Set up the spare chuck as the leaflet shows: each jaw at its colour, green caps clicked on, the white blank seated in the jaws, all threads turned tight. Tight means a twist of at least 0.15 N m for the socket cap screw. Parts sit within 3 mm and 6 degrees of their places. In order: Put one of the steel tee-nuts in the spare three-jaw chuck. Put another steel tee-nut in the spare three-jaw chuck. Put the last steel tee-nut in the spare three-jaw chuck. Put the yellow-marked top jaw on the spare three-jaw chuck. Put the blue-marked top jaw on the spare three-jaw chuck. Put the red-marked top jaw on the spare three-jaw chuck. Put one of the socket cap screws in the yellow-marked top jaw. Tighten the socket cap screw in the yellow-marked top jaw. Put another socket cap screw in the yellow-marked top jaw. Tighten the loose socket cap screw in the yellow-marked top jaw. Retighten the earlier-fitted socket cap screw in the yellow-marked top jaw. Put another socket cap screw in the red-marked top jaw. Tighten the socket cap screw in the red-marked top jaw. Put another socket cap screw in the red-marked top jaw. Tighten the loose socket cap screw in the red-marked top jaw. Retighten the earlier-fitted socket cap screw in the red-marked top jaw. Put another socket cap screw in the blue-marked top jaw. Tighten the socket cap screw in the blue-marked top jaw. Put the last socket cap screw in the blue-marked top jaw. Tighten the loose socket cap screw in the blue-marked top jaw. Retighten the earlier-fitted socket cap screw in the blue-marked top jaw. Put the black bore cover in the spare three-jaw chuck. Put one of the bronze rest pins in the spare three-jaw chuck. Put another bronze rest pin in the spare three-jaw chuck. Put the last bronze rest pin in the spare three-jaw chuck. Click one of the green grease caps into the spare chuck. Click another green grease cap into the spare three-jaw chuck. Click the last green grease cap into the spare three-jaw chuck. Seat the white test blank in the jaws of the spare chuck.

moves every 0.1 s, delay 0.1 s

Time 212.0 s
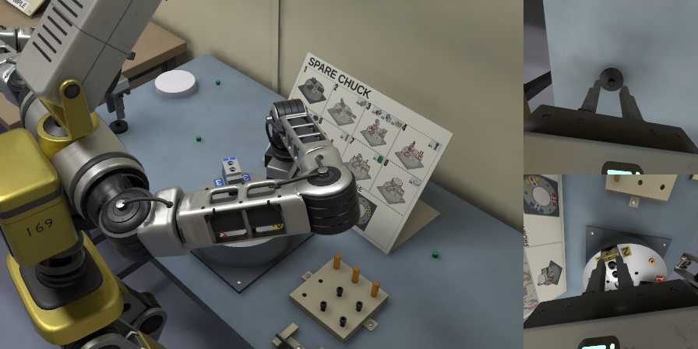C542 R512724478500600500470500405019e523655408 L400745582499600500569500428034e335675556

R500500503500442500500
R499500503500442500500e500501504
R498500503500450499481
R499500501500490499500
R501500498500534500500
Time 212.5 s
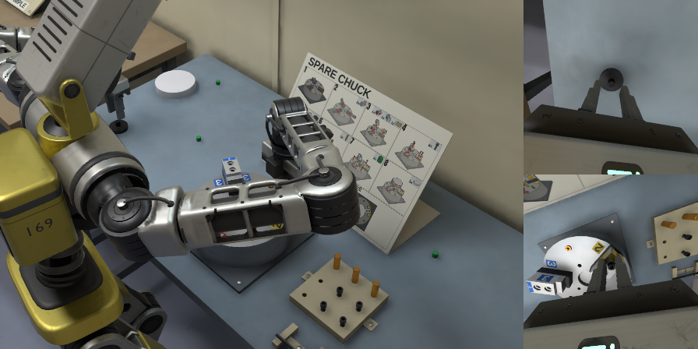C542 R512724480501600501568500426011e524656410 L400746582499600500569500428034e335674556

R501500497500554501500
R500500496500558501500e499495497
R499500497501559500500e499494497
R499500497501559500500
R498500498501558501500
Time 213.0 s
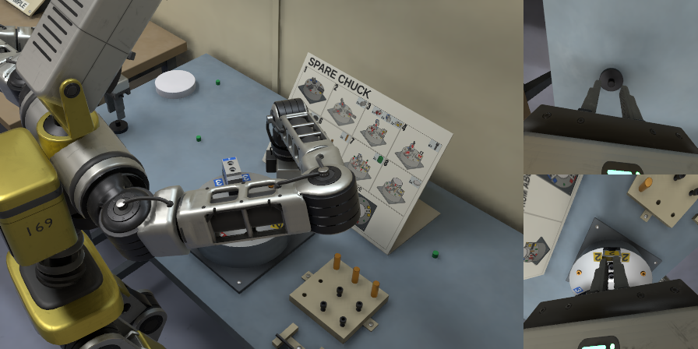C542 R513724478501600500486500401010e523654408 L401745582500600500569500428034e336674556

R498500499501558500500e498493500
R497500499500558500500
R497500500501554500500
R498500501501534500500
R500500502501513500500
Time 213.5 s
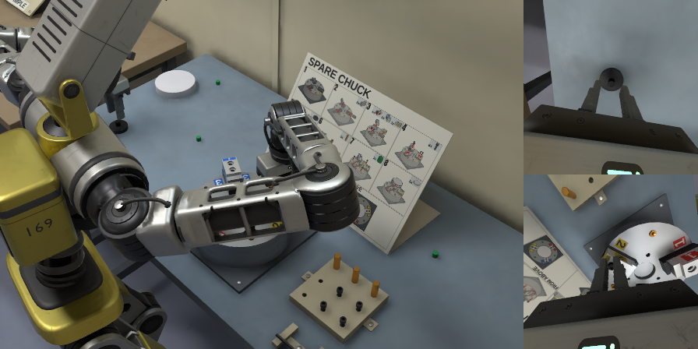C542 R511724476501600500406500465010e523652408 L400745582499600500569500428034e335674556

hold
hold
R502500503500475500510
R503500504500450500509
R503500503500441500500e501504501
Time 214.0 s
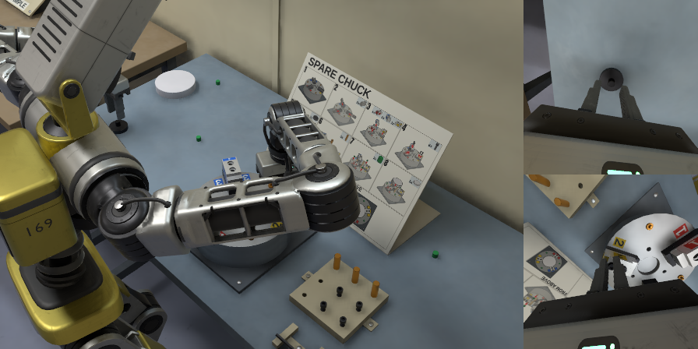C542 R511724477500600500407500463021e523653408 L400745582500600500569500428034e335674556

R502500502500442500500
R502500503500442500500
R501500503500441500500e501504501
R500500503500441500500
R500500503500442500500
